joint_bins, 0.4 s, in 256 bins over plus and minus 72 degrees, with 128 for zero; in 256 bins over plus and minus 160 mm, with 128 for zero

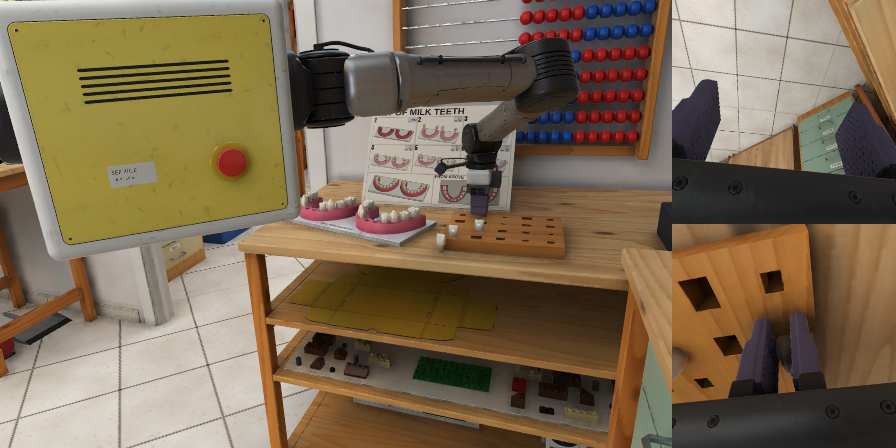R joints 86 102 -113 90 91 -63 120, 267 -700 827, 0 0 -100, 73 -68 0, 14. L joints 108 20 -86 102 109 -96 84, 449 16 1140, 0 0 -100, 0 -100 0, 94. Torso joints 296. Base. Camera -673 18 1196, 89 -32 -32, -36 -93 -6

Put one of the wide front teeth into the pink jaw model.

133 133 145 138 124 106 122 21 128 128 128 128 128 128 128 255 128 128 128 128
